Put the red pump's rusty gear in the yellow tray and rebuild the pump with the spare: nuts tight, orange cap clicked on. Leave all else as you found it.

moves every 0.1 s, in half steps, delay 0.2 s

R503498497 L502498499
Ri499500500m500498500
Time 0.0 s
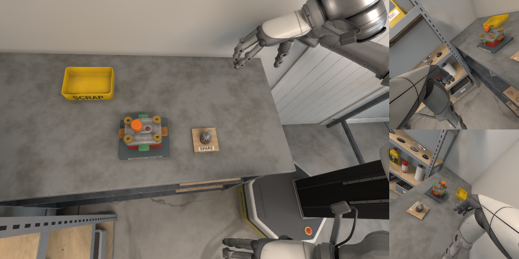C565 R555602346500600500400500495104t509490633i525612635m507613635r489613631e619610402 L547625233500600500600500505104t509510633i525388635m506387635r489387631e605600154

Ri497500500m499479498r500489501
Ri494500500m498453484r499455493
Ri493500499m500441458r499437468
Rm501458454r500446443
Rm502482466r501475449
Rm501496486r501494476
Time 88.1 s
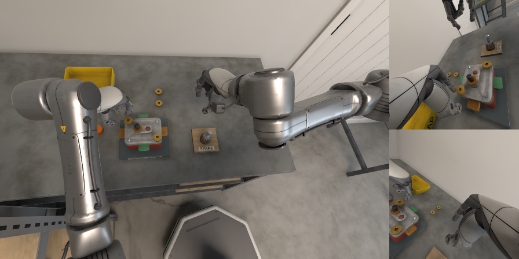C565 R517619322483599498468497595022t514524634i517578635m507547580r489543571e621583312 L459642319501600500435500424017t515472634i516426635m507453580r489457572e468616225

L545496463
L543498458
L513498451t502487499e512518468
L477498449t502489498
L455500476t501497499
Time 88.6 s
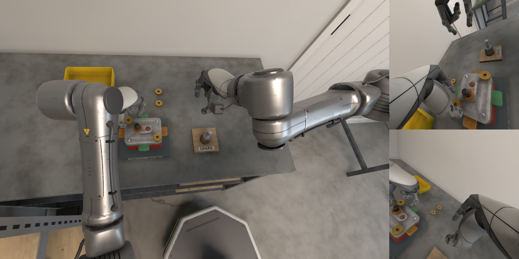C565 R517619321483598498468496595022t514524634i517578635m507547580r489543571e621583312 L469641315500600500435500424021t514476635i516426635m507453580r489457572e472621218

L454500511t500501500
L458498531
L458498537t500502501
L491500545i500510499
L531498547
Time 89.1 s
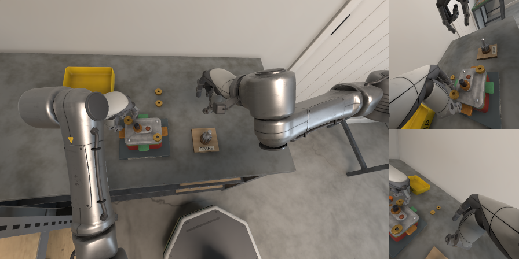C565 R517619322483598498468496595022t514524634i517578635m507547580r489543571e621583312 L460641314501600500435501424019t515471634i516419636m507453580r489457572e467618220

L551494522i500502500
L549494486i500499500
L545496466e527522476
L544498459t501493499e527524474
L513498451t502488498e511518467
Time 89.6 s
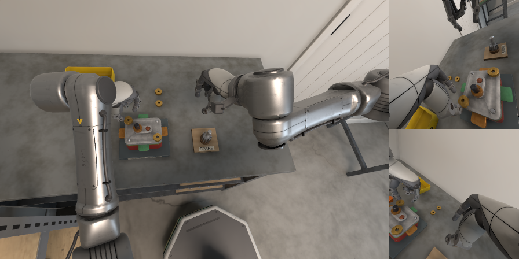C565 R517619322483598498468497595022t514524634i517578635m507547580r489543571e621583312 L465641320500600500435500424023t514479635i517427635m507453580r489457572e469618224

L475500447t502488498
L455500476t501497499
L454500511t500501500
L458498531
L458498537
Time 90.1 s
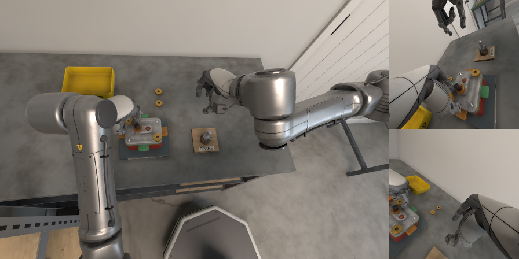C565 R517619322483598498468496595022t514524634i517578635m507547580r489543571e622583312 L464642310501600500435501424015t515470633i517425636m507453580r489457572e469620217

L491498545t500501501i499510499
L531496547
L551494522i500502500
L549496486i500499500
L544498465i500499500
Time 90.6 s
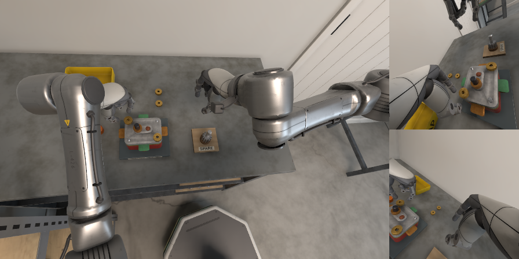C565 R516619322483599498468496595022t514524634i517578635m507547580r489543571e621583312 L462642321501600500435500424017t515472634i516427635m507453580r489457572e469617225

L544498459e529522475
L519498457t502488498
L486498459t502489498
L456500477t501497499
L446498502t500501500
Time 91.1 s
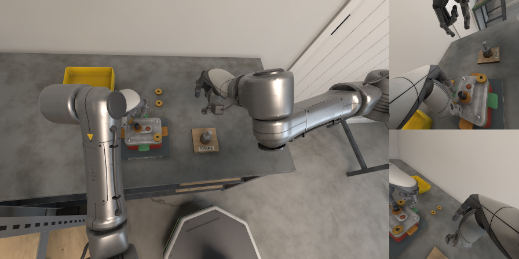C565 R517619322483598498468496595022t514524634i517578635m507547580r489543571e621583312 L469641313500600501435500424017t515473634i516426635m507453580r489457572e472621217

L449498521
L455498531i499505499
L489500539i500511499
L524498540i500507499
L550496520i500501500
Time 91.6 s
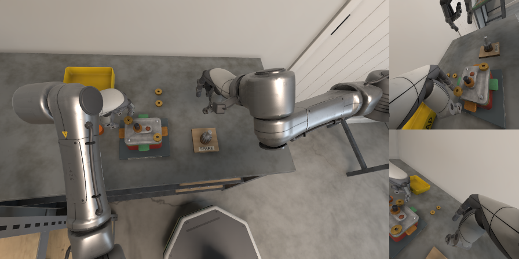C565 R517619322483598498468496595022t514524634i517578635m507547580r489543571e621583312 L458641316501600500435500424017t515472634i516424636m507453580r489457572e466617222

L557496495
L553496475e532522485
L545498463i500499500
L519498457t502487499
L484498458t502487499
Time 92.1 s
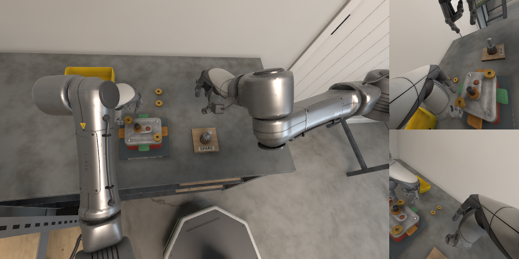C565 R516619322483598498468496595022t514524634i517578635m507547580r489543571e621583312 L468641317500600500435500424027t513483635i516427635m507453580r489457572e473620221

L456498477t501496500
L445498500t500501500
L449498521
L458500528i499505499
L500502518i500511499
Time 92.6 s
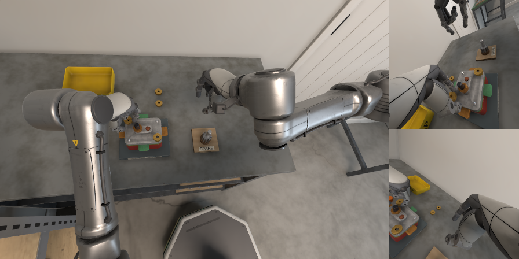C565 R517619322483598498468496595022t514524634i517578635m507547580r489543571e622583312 L462641312501600500435501424019t515471634i517418636m507453580r489457572e468619219

L538502504i500508499
L541498496i500502500
hold
L506498498i500499500
Li500499500
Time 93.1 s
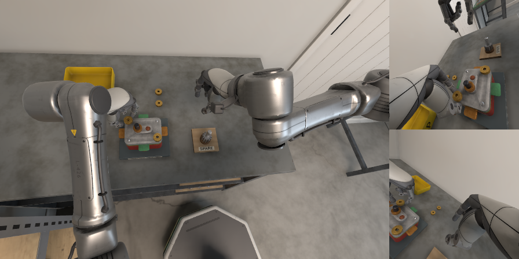C565 R517619322483598498468496595022t514524634i517578635m507547580r489543571e621583312 L463642315500600500435500424016t515472634i516428635m507453580r489457572e469619220

hold
hold
hold
L513496478e511508491
L517494461e514514477
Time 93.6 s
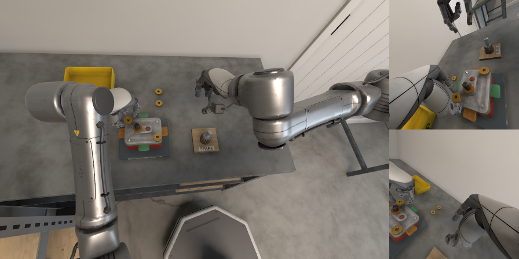C565 R517619322483598498468496595022t514524634i517578635m507547580r489543571e621583312 L464642316500600500435500424016t515472634i517427635m507453580r489457572e469619220

L495496473
L466498500
L453498522
L454498535
L484500540i499511498
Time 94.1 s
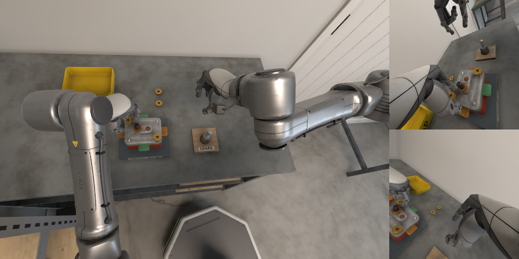C565 R517618322483598498468496595022t514524634i517578635m507547580r489543571e621583312 L464641311501600500435501424018t515472634i518423636m507453580r489457572e470620217

L521498540i500507499
L550496520i500501500
L557494495
L553496475
L543500468
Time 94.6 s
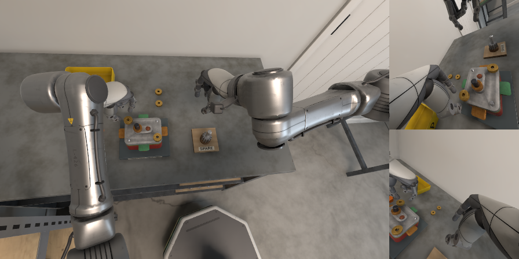C565 R517619322483598498468496595022t514524634i517578635m507547580r489543571e621583312 L464641320500600500435500424018t515474634i517427635m507453580r489457572e470618224

L506502479t502488499e508508491
L468504494t502488499
L464500502t501492499
L483500502
hold
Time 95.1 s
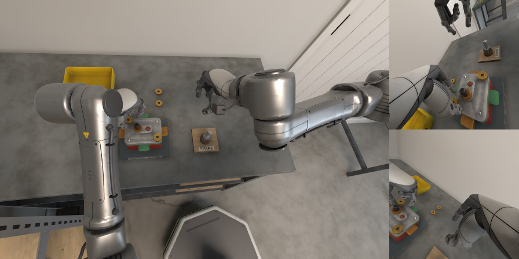C565 R517619322483598498468496595022t514524634i517578635m507547580r489543571e621583312 L465642315500600500435500424017t515472634i517427635m507453580r489457572e470619220

hold
L503496497t500498500
hold
L502498499t500499500
hold
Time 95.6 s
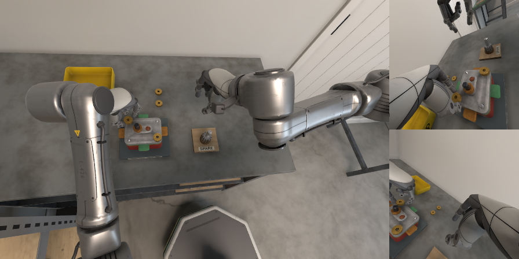C565 R517619322483598498468496595022t514524634i517578635m507547580r489543571e621583312 L464642316500600500435500424015t515470634i517427635m507453580r489457572e470619220

Li499501500
Lt500499500i500504500
Lt500501500
Li500505500
Lt500497499i500502499
Lt501488497i501509497m500500498r500500498
Lt502481495i503516495m500500496r500500497
Lt502480494i503518494r500500497
Lt502481494m500500497r500500497
